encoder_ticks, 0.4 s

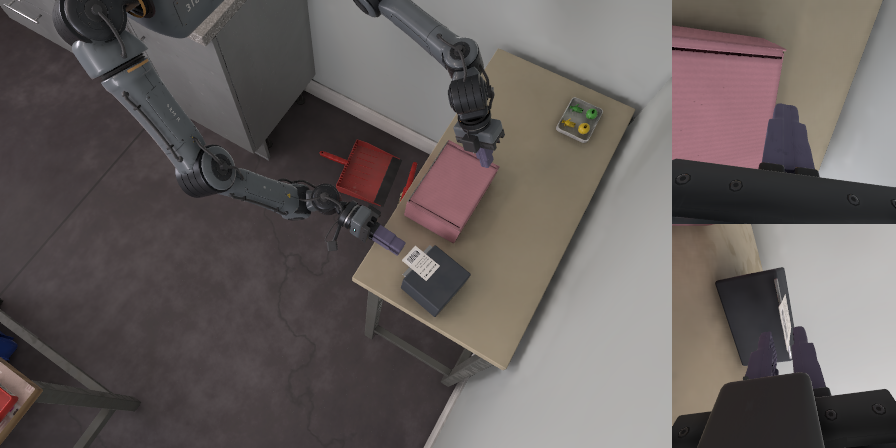R joints 43 13 -115 48 62 -38 -14, 636 -131 858, 100 0 -7, 7 -1 100, 19. L joints 42 7 -24 61 -37 -69 -31, 702 140 944, 44 1 -90, 90 2 44, 0. Torso joints 514. Base. Camera 788 -528 2040, -24 28 -93, 82 58 -4
2533,2201,743,2598,2751,1617,1886,19,2528,2128,1774,2744,1621,1258,1690,0,514,0,0,2048

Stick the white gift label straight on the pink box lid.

2534,2167,771,2509,2688,1655,1941,19,2528,2128,1774,2744,1621,1259,1690,0,514,0,0,2048
